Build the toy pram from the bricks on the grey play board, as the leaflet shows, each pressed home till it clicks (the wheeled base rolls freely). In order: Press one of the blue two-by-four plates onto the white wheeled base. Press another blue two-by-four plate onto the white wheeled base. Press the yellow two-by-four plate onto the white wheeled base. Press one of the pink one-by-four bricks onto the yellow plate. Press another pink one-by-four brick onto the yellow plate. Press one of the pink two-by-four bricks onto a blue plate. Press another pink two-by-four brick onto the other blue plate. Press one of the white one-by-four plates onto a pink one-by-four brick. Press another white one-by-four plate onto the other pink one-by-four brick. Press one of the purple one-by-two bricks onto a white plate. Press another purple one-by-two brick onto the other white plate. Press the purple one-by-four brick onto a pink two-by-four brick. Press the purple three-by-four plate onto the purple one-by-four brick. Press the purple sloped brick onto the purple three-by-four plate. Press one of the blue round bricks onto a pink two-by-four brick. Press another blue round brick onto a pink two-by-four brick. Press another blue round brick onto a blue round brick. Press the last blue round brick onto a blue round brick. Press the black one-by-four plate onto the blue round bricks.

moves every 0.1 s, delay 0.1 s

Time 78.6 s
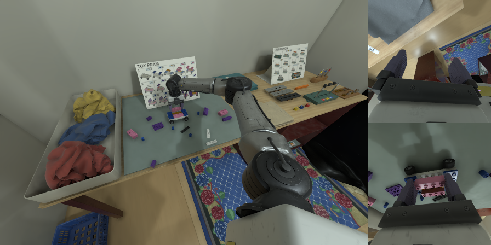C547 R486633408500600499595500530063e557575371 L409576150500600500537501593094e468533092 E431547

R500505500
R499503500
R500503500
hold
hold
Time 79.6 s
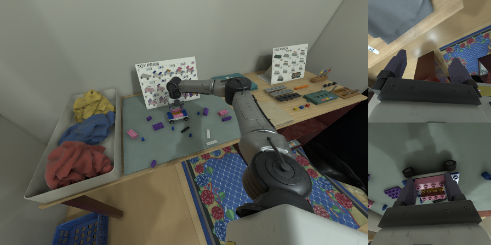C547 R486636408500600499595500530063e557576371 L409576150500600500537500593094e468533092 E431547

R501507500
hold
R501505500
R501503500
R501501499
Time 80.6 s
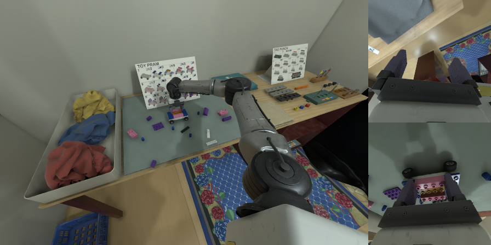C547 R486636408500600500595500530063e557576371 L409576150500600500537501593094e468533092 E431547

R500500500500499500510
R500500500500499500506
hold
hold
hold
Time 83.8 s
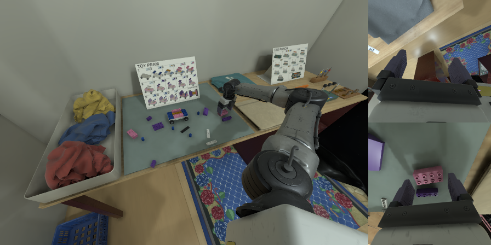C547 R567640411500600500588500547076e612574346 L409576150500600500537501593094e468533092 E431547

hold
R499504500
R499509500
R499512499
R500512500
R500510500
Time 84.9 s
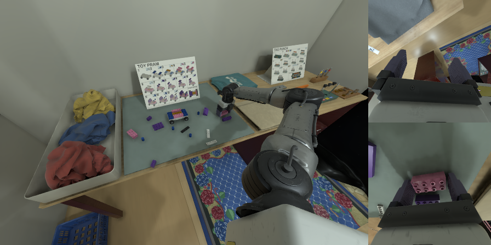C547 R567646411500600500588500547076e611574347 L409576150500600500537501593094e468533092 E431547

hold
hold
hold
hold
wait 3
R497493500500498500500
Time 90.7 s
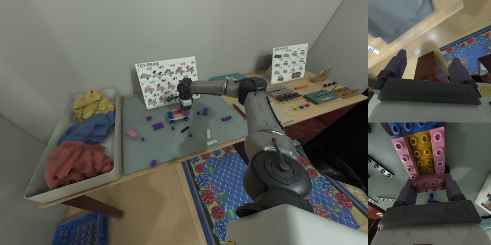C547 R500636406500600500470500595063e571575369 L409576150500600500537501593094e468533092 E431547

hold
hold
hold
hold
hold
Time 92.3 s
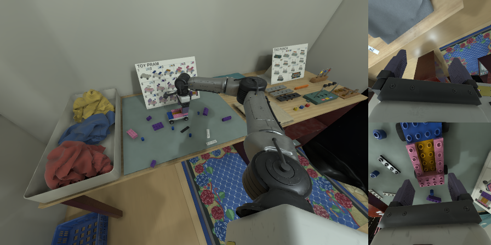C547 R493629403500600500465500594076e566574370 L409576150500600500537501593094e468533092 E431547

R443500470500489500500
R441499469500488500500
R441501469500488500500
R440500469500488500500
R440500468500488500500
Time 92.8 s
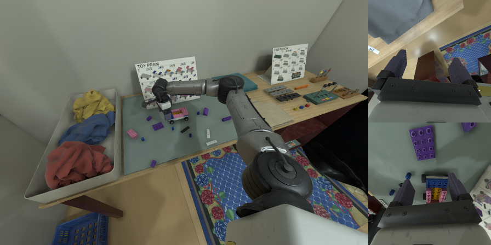C547 R463629387500600500446500584076e540575371 L409576150500600499537501593094e468533092 E431547

R441500468500488500500
R441500469500488500500e443499487 Le500501500
R442500469500488500500e442499483
R446499472500489501500e447500481
R455501476500491501500e456501482
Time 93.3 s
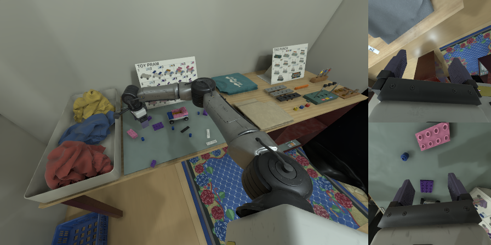C547 R432629371501600500429500571076e511575364 L409576150500600499537501593094e468532092 E431547

R470505484500494501500
R485509492500496500500
R495516498
R499526499
R500523500
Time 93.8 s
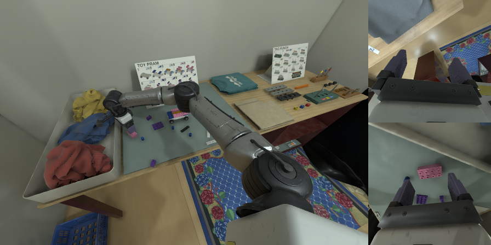C547 R423632361500600500423500564076e503576356 L411574146500600500537501593094e470531089 E431547

R500514500
R500506501
hold
hold
hold
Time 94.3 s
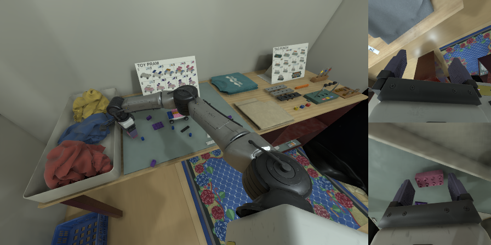C547 R423638361500600500424500564076e503578356 L411574146500600500537501593094e470531089 E431547

hold
R500505500
R501510501
R501513501
R500512500
R500509500
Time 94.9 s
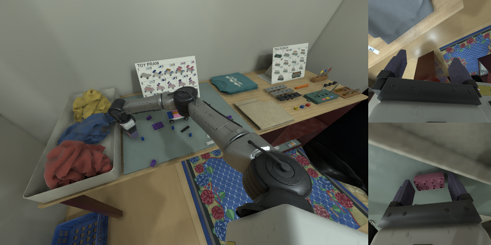C547 R423642362500600500424500564076e503580356 L411574146500600500537501593094e470531089 E431547

R500506500
hold
hold
R499500500500501500478
hold
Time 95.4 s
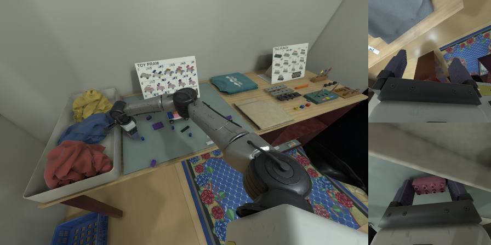C547 R423644362500600500424500565076e503581355 L411574146500600500537501593094e470531089 E431547

hold
hold
hold
hold
hold
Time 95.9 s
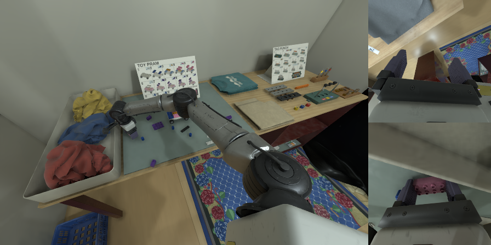C547 R423644362500600500424500565063e503581355 L411574146500600500537501593094e470531089 E431547

hold
R501493500
R501485500
R504473502500501501500
R509466506500502501500
R521471512498506501500
R532484517497509502500
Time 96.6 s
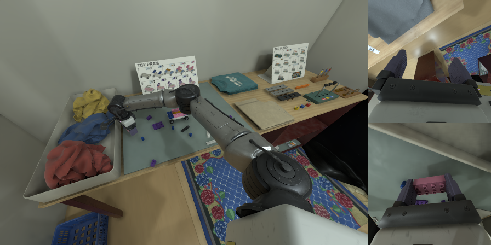C547 R425632363499600500425499567063e509575359 L411574146500600500537501593094e470531089 E431547

R541494522497512503500
R545498525497513503500
R546500527496514503500
R546500528496514504500
R546499529497514504500
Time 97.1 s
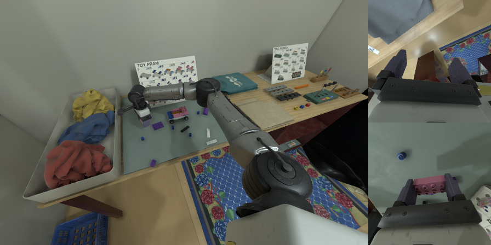C547 R447629376492600495443500582063e534575367 L411574146500600500537500593094e470531089 E431547

R546499529498514504500
R544500529498514504500
R541500528498513504500
R534501524498510503500
R526503519499508503500
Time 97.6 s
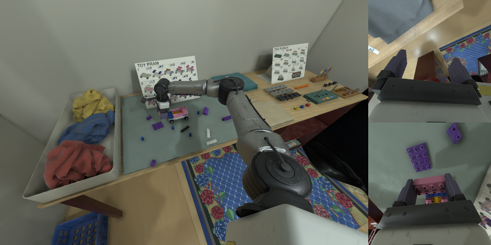C547 R470629390483598494464500593063e556575368 L411574146500600500537500593094e470531089 E431547

R515504511
R506503504500502501500
R501502501
hold
hold
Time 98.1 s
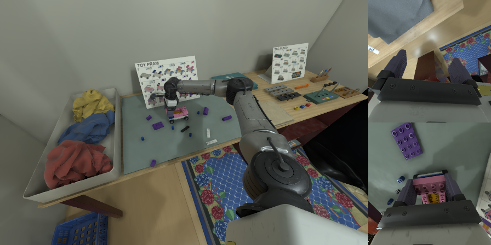C547 R476630394481598494470500595063e560575368 L411574146500600500537501593094e470531089 E431547

hold
hold
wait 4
R500496500500500499500
R500492500501500497500
R501491500502500494500
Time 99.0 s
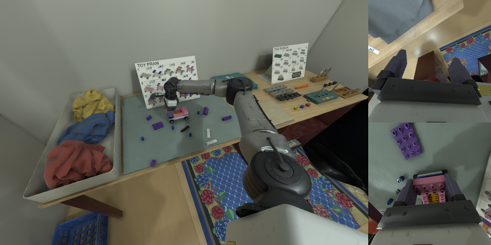C547 R476629394482598494470500595063e560575368 L411574146500600499537501593094e470531089 E431547

R501493500503500491500
R501499500503500489500
R501504500503500489500e485497502
R501505500502500492500
R501503501501500496500
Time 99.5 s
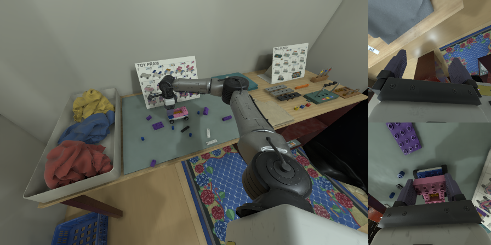C547 R476628394498600499470500595063e554574368 L411574146500600499537501593094e470531089 E431547

hold
R501501500
hold
hold
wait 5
R500503500
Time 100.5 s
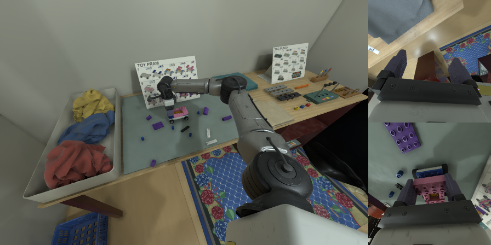C547 R477629395500600499470501595063e554574368 L411574146500600500537501593094e470531089 E431547

R500506500500500501500
R499506500
R500505500
R500505500
R500506500
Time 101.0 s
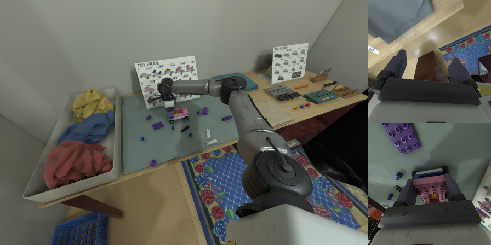C547 R477632395499600499470500595063e554574368 L411574146500600500537501593094e470531089 E431547

R500505500
R500504500
R500504500
R500505500
R500508500
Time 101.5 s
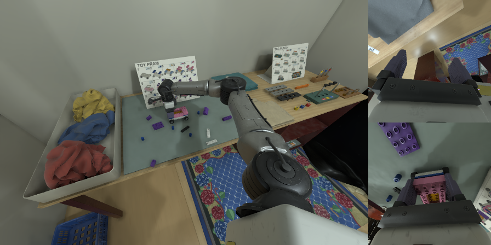C547 R477633395499600499470501595063e553575368 L411574146500600500537501593094e470531089 E431547

R501510500
R501512500
R502513500
R502512500
R502511500
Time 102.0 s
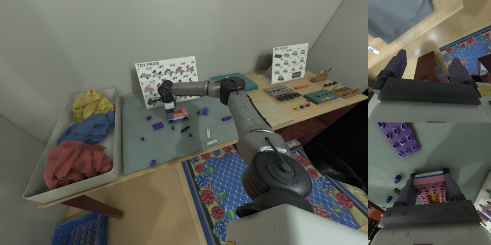C547 R476634394499600499470501595063e553575368 L411574146500600500537500593094e470531089 E431547

R502508500
R502505500
R502502500
R501501500
R501500500
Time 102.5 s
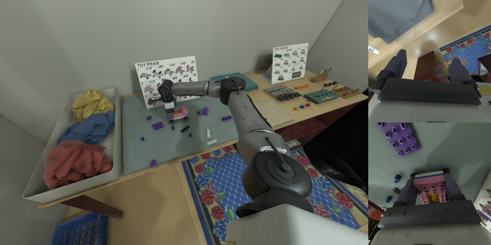C547 R477634395499600499470501595063e553575368 L411574146500600500537501593094e470531089 E431547

hold
hold
hold
R500500500500500500510
R500500500500500500506
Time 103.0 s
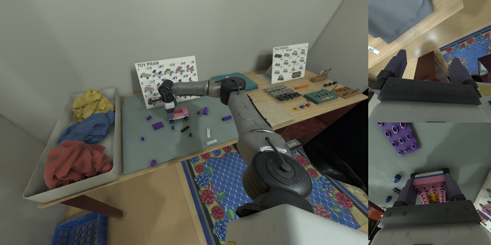C547 R477634395499600499470500595063e553575368 L411574146500600500537501593094e470531089 E431547

hold
hold
hold
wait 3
R500494500
R500487500
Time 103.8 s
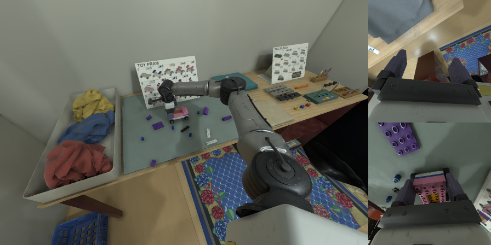C547 R477634395499600499470501595069e554575368 L411574146500600500537501593094e470531089 E431547

R500483500
R502485499500499500500
R508491496500495500500
R517497491500490500460
R532500484500482499500
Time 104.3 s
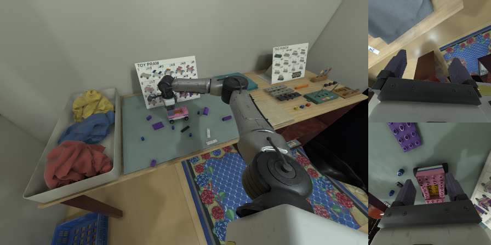C547 R479627393499600499465500594069e558573368 L411574146500600500537501593094e470531089 E431547

R545500478500475499500
R553500474500471500500
R556501472500469500500
R557502471500468500500
R557503471499468499500e557499475 Le500500500
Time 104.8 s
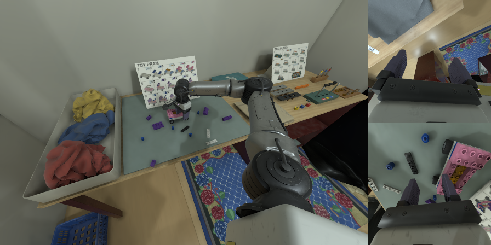C547 R504627381500600501426499567043e586572361 L411574146500600500537500593094e470531089 E431547

R557510471499468499500e554500472
R556519472500468500500e551499469
R550526475500472500500e544495470
R541529479499477500500e533496475
R526522486499485500500
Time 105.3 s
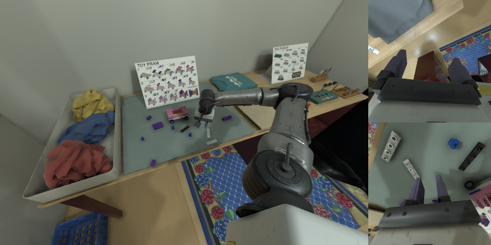C547 R532636367500600500402500519029e610571346 L411574146500600500537500593094e470531089 E431547

R513513493500492500500
hold
hold
R500500500
hold
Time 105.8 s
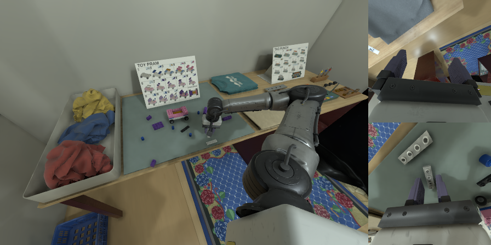C547 R537641364500600500400500508029e612570344 L411574146500600500537501593094e470531089 E431547

hold
R500503500
R499506500
R499509500
R499508500
R500506500
R500504500
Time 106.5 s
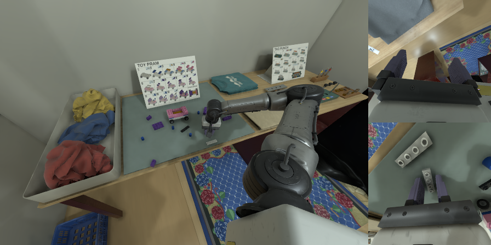C547 R536644364500600500400500508029e611570345 L411574146500600500537501593094e470531089 E431547

hold
R500501500
R500500500500500500479
hold
hold
hold
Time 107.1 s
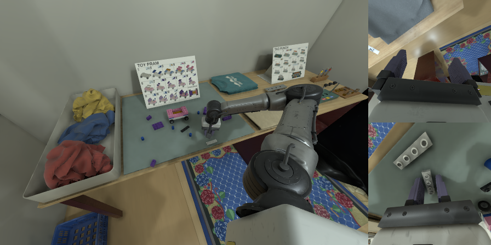C547 R536645364500600500400500508029e611570345 L411574146500600500537501593094e470531089 E431547

hold
hold
hold
hold
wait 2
R498494502500502500500
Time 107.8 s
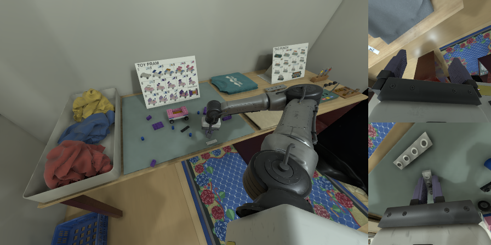C547 R536645364500600500400500508015e611570345 L411574146500600500537501593094e470531089 E431547

R493485505500506500500
R481471513500514500500
R468462520500523499500e479506518
R456464527500531500500e465507526
R449474532500537500500e455505530
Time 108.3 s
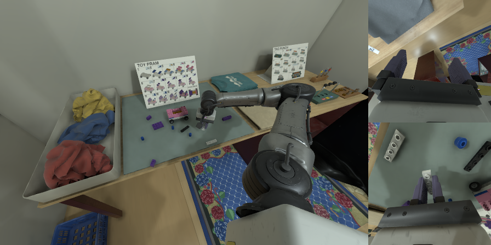C547 R524630372500600500408500539015e602572352 L411574146500600499537501593094e470531089 E431547

R447487533500539500500
R447495533501539500500
R449499531501538500500
R453501529501535500500
R464503523501527500500
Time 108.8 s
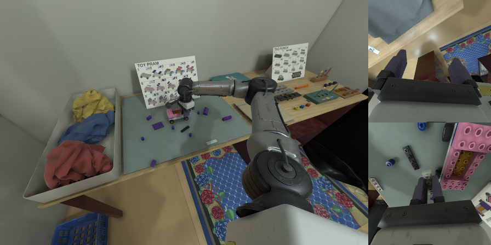C547 R498627389501600500454501589015e575573365 L411574146500600499537501593094e470531089 E431547

R476504515501518500500
R489505508501509500500
R497504503500504500500
R500503501
hold
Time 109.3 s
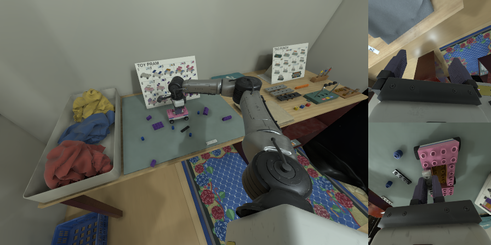C547 R491629393501600500470500595015e568573367 L411574146500600499537501593094e470531089 E431547

hold
hold
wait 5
R501503500
R501506500
R500506500
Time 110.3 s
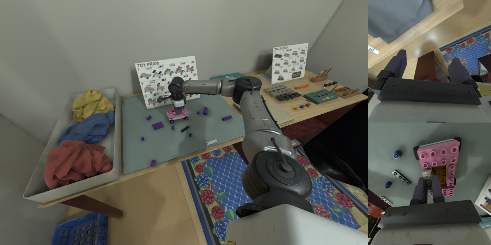C547 R491630393501600500470500595015e568574367 L411574146500600500537501593094e470531089 E431547

R499504500
R500503500
R500503500
hold
hold
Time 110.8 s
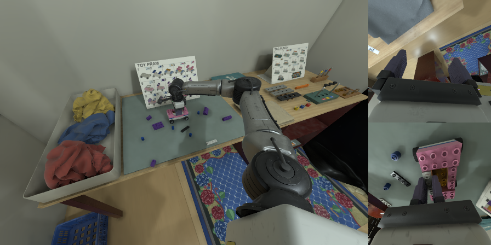C547 R491631393501600500470500595015e567574367 L411574146500600500537501593094e470531089 E431547

hold
R501503500
R501505500
R501507500
R500509500
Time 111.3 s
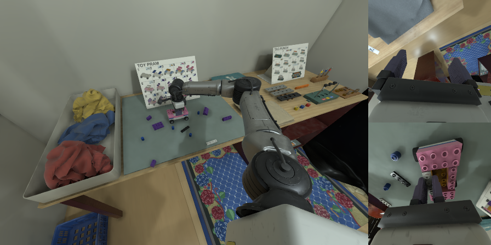C547 R491632393500600500470500595015e567574366 L411574146500600500537501593094e470531089 E431547

hold
hold
R501505500
R501503500
R501502500
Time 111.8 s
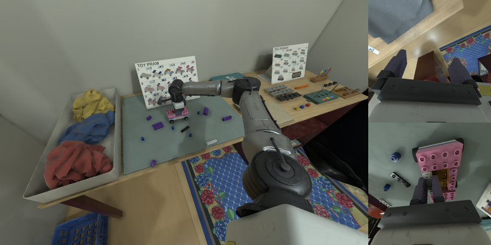C547 R491632393501600500470500595015e567574367 L411574146500600500537500593094e470531089 E431547

R501501500
hold
hold
hold
R500501500500500500510
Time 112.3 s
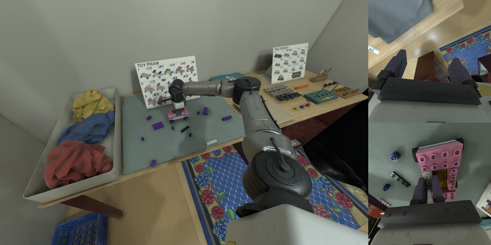C547 R491632393501600500470500595015e567574367 L411574146500600500537501593094e470531089 E431547

R500501500500500500506
hold
hold
hold
hold
hold
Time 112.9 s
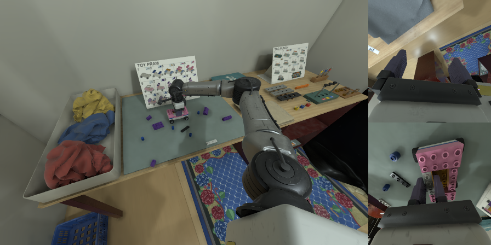C547 R491632393501600500470500595021e567574367 L411574146500600500537501593094e470531089 E431547

hold
R500493500
R500487499
R503487497
R508491493500499500507
R519495483
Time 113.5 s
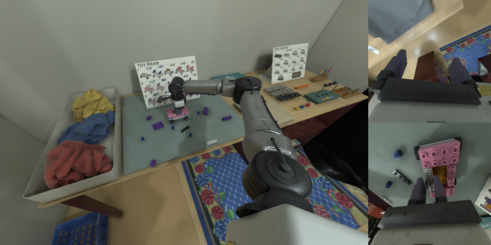C547 R492628392501600500470500595021e570573366 L411574146500600500537501593094e470531089 E431547

R530498473
R540500463500499500500
R546501457e551499481
R549501455e553500476 Le501502500
R549502454499499500500e553500473
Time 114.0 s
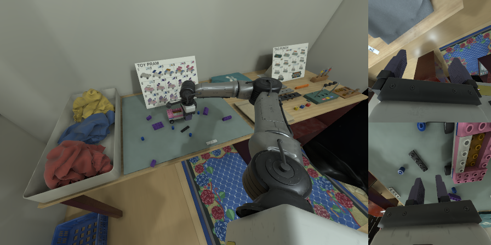C547 R510627375500600501468499595028e593572358 L411574146500600500537500593094e470532089 E431547

R549508455e550497470
R548517455499499500500e548497467
R543526459499499500500e540496469
R536530465e530496474
R524524477
